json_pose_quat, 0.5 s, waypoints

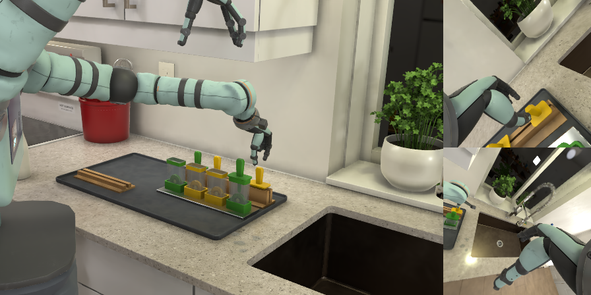R 405 14 463, 0 0 -100, 100 0 0, 81, tips 13 -10 103, 18 89 104, 3 90 105. L 624 339 124, 0 0 -100, -79 -62 0, 20, tips 13 -17 104, 12 -62 105, 5 -37 63. Base. Camera 174 -921 563, 25 92 -29, 97 -26 2
{"right": {"position": [0.405, 0.014, 0.463], "rotation": [0.001, -0.707, -0.707, -0.001], "gripper": 0.081, "thumb": [0.013, -0.010, 0.103], "index": [0.018, 0.089, 0.104], "middle": [0.003, 0.090, 0.105]}, "left": {"position": [0.624, 0.339, 0.124], "rotation": [0.002, -0.900, 0.436, 0.001], "gripper": 0.020, "thumb": [0.013, -0.017, 0.104], "index": [0.012, -0.062, 0.105], "middle": [0.005, -0.037, 0.063]}, "base": [0.000, 0.000, 0.000]}

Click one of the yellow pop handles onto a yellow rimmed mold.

{"right": {"rotation": [0.002, -0.707, -0.707, 0.000]}, "left": {"position": [0.625, 0.339, 0.085], "gripper": 0.011, "thumb": [0.013, -0.023, 0.104], "index": [0.012, -0.056, 0.105], "middle": [0.005, -0.037, 0.062]}}
